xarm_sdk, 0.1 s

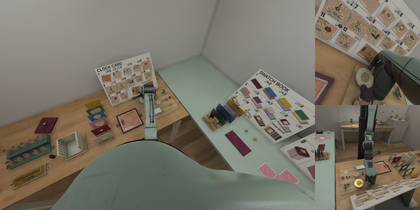R 706 -93 34, 0 0 -100, 100 1 0, 39, tips 20 16 140, 19 96 141, 8 52 90, -13 48 79. Base. Camera 98 -21 832, 53 -17 -83, -30 -96 0
arm.set_servo_cartesian([705.8, -93.1, 33.7, -180.0, 0.1, 90.7])
arm.set_gripper_position(284)
arm.move_thumb(19.7, 16.5, 139.7)
arm.move_index(19.5, 95.9, 141.2)
arm.move_middle(8.0, 52.4, 89.6)
arm.move_ring(-13.4, 48.2, 79.4)
base.move(0.0, 0.0, 0.0)

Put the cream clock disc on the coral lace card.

arm.set_servo_cartesian([705.5, -94.1, 27.6, -180.0, 0.1, 90.7])
arm.move_thumb(19.6, 16.4, 139.7)
arm.move_index(20.2, 95.8, 140.8)
arm.move_middle(8.0, 52.2, 90.0)
arm.move_ring(-13.4, 48.1, 79.5)
